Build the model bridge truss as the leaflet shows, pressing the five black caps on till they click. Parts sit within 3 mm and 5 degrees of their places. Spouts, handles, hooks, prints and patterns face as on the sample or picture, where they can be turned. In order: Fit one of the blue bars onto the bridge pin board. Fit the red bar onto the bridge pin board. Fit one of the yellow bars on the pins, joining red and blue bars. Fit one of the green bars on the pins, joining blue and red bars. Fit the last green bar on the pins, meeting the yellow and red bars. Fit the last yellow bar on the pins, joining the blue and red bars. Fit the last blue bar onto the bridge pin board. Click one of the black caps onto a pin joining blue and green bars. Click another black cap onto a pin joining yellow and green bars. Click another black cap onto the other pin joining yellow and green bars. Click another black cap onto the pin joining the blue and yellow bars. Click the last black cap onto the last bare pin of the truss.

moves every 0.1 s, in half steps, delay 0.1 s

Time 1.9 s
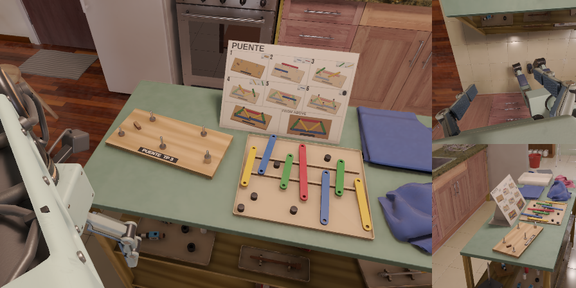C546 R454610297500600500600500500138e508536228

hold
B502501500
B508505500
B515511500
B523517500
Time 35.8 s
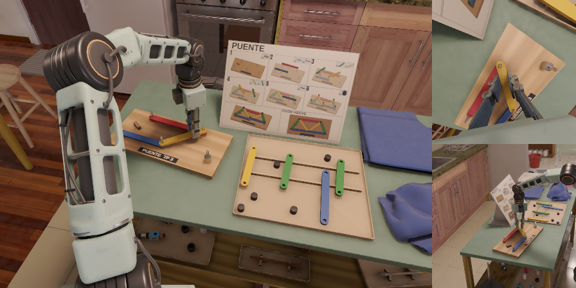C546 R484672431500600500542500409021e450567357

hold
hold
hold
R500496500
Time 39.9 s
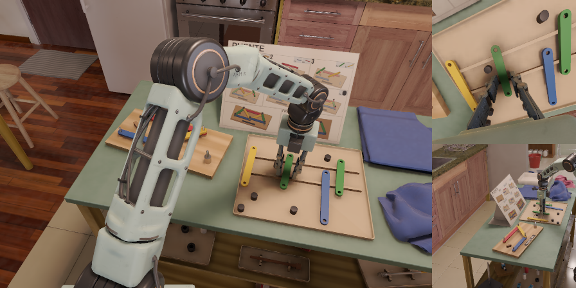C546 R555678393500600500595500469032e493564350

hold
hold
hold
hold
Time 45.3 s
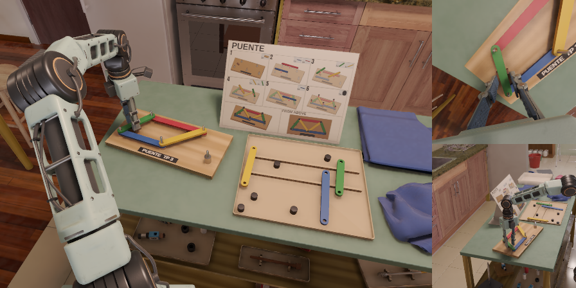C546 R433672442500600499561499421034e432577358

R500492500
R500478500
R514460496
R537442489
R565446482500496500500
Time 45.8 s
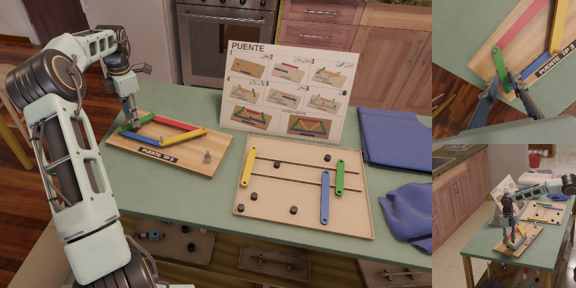C546 R434668441500600499561499421034e432575357

R589468475500490500500
R600490473500486500500
R607500471500486500500
R604502472500488500500
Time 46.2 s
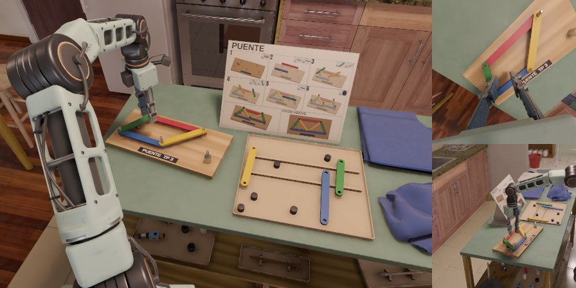C546 R452660436500600500566500425034e440566352

R603502471498490499500
R603500469499490497500e537486496
R605500470501488498500e537488496
R605502470500488500500
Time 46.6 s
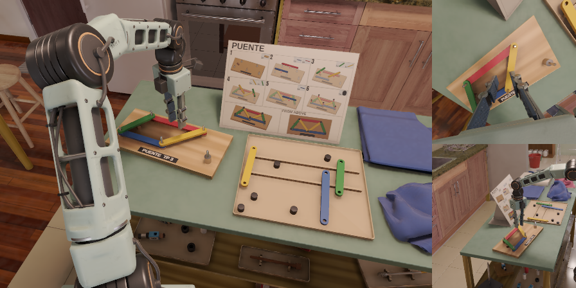C546 R472660431500600500572500430034e450561351

R604502472498490499500
R604502472499490497500
R605502470501490498500
R605502470500490500500
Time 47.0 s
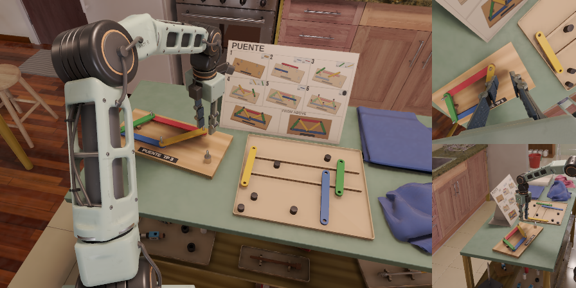C546 R495661424500600499578500437034e460559350

R607500471500488500500
R606502473500488500500
R603502471499490497500
R603502469499490497500e548514508
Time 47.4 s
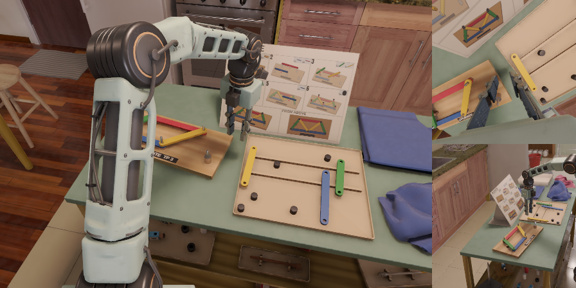C546 R518661417499600500583500444034e472560351

R605502470500488500500e552518507
R606500473500488500500
R603502471501490498500
R605502470501490498500
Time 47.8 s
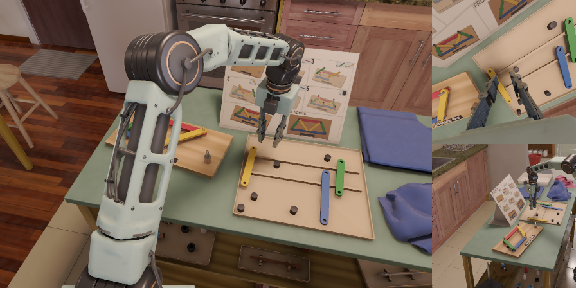C546 R544661410499600499588500452034e485564353

R604502472501490498500
R605502470500488500500
R603502471500488500500
R607504471501488498500
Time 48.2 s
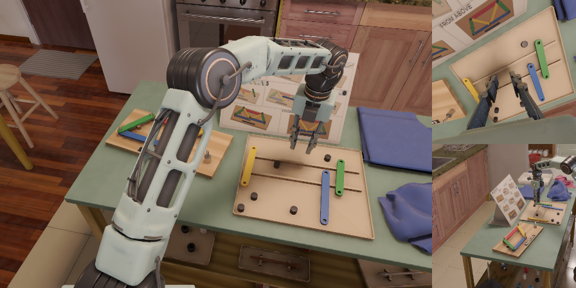C546 R567662403499600499592500460034e500570352

R602510473501486498500
R593518474501488498500
R572528480
R546530488
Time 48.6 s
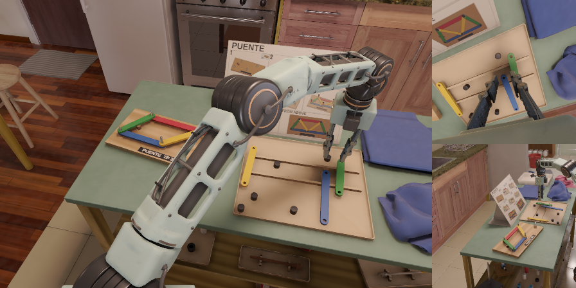C546 R587663398500600499595500468034e517582350

R523524495
R507512498
R500504500
R500500500
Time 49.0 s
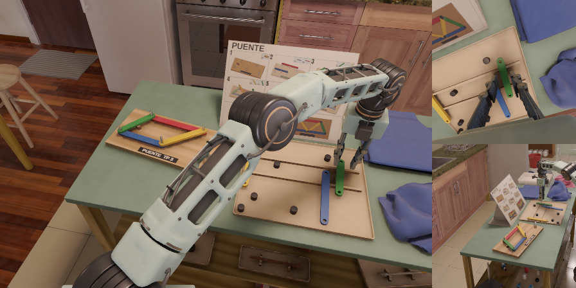C546 R596669395500600499595500469034e522588349

R500500500500500500500
hold
hold
R500510500
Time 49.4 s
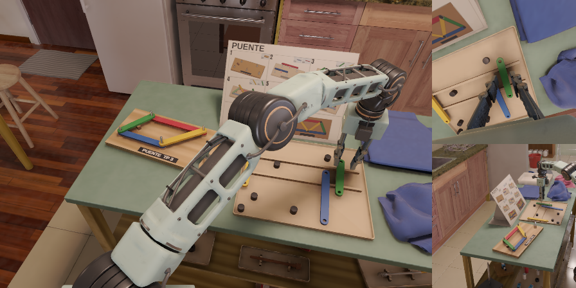C546 R596669395500600499595500469034e522588349

R500520500
R499530502
R499532502
R500528500
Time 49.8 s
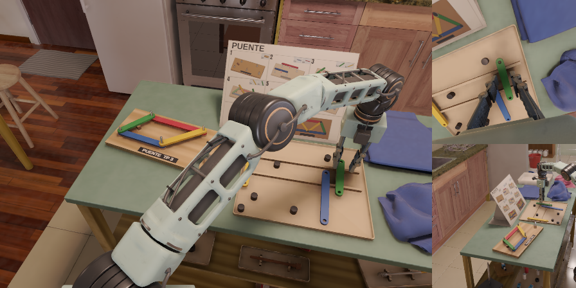C546 R596672395500600499595500469034e522589350

R500522500
R500512500
hold
hold
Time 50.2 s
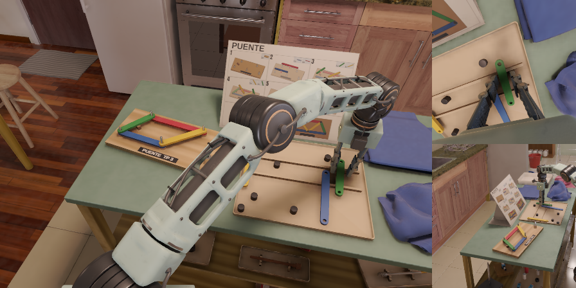C546 R596678395500600499595500469034e523591350

R500500500500500500466
R500500500
hold
hold
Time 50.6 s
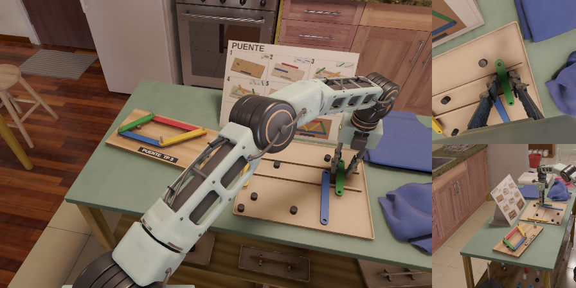C546 R596678395500600499595500469030e523591350

hold
hold
hold
hold
R500484500
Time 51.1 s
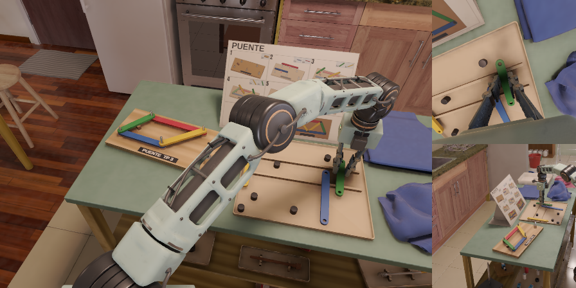C546 R596678395500600499595500469021e523591350

R498466499
R489440502e485474499
R475420506500498500500e475462500
R449422514500494500500e455444502
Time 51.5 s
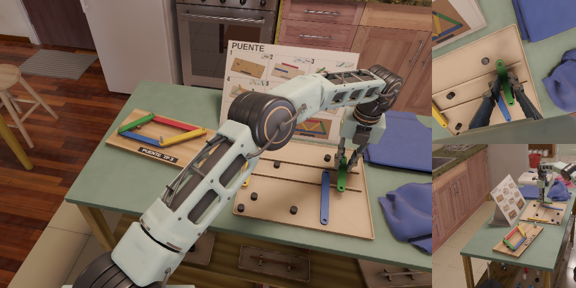C546 R596673395500600499595500469021e521588350

R423440522500492500500e437436504
R404464529498488499500e426438507
R395484530497484501500e425444504
R395498530499484502500e432452502
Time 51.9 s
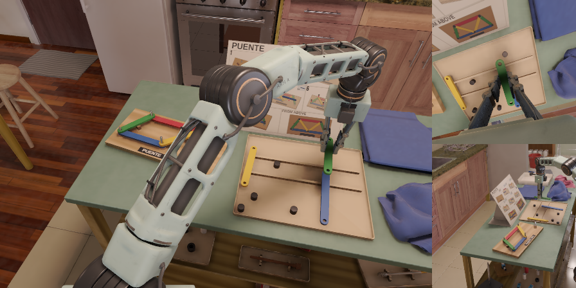C546 R580657400501600500597499475021e508574350

R393502529499486502500e433458498
R395500530499488502500e437466498
R395498530499486502500e438470496
R395500530500486500500e443474493
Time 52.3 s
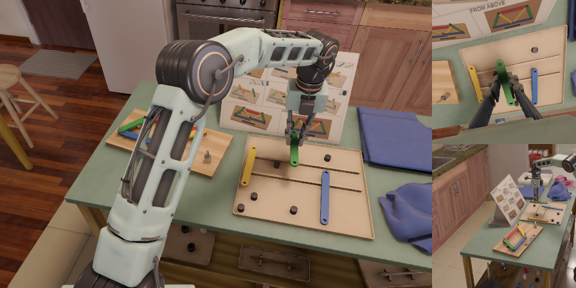C546 R556657407500600500599500486021e493564350

R393500529500488500500e446476492
R393500529499488502500
R395500530499486502500
R392500531499486502500
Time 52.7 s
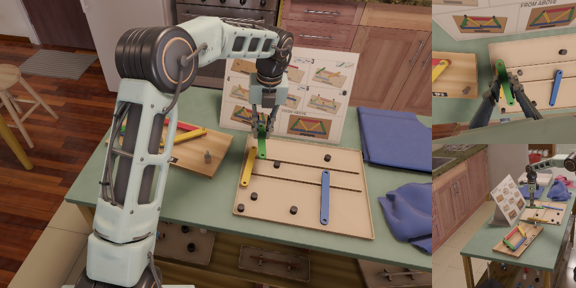C546 R533657413500600500600500496021e480559349

R392500531500486500500
R395502530500484500500
R400506527499482502500
R411512525499486502500
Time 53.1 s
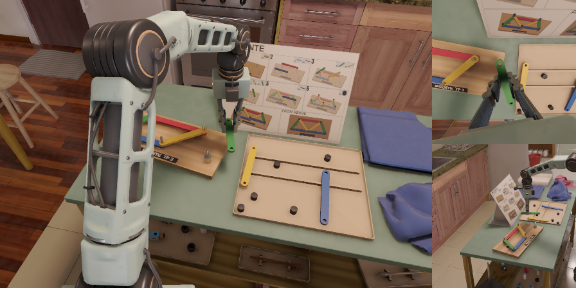C546 R510657420501600499600499507021e470556348

R430516521
R458518513
R482514504
R496508501
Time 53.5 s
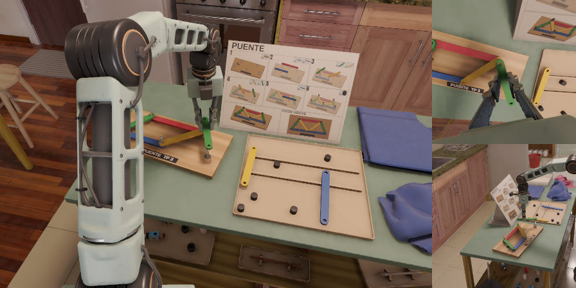C546 R494660424500600499599500514021e465557349

hold
hold
R500500500
hold
R500508500
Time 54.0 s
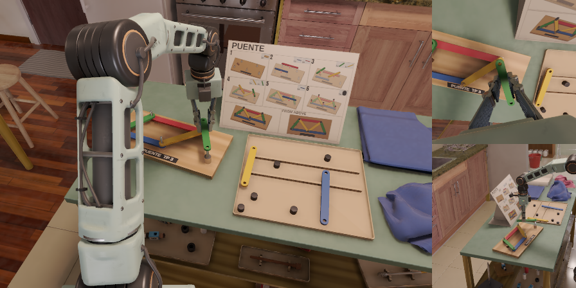C546 R494661425500600499599500514021e465557349

R500516500
R500520500
R500520500
R500520500
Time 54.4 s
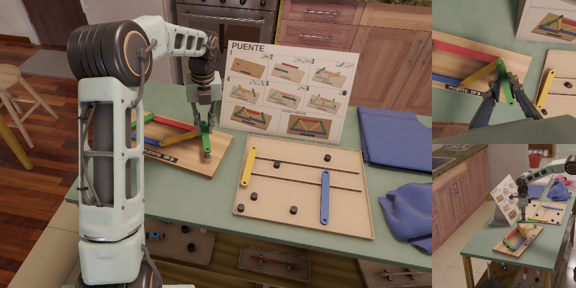C546 R494665425500600499599500514021e465558350

R500520500e491508508
R500520500e491508508
R500520500e497506508
R500512500e501504504
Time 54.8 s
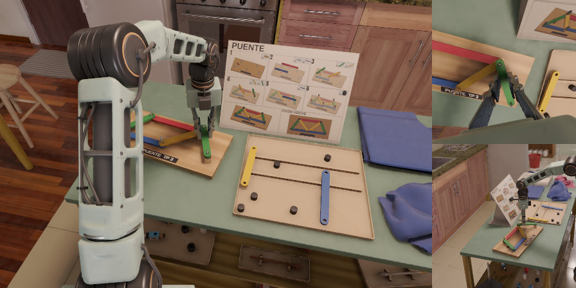C546 R493669425500600499599500514021e464560352

R500504500
hold
hold
R500500500500500500513
hold
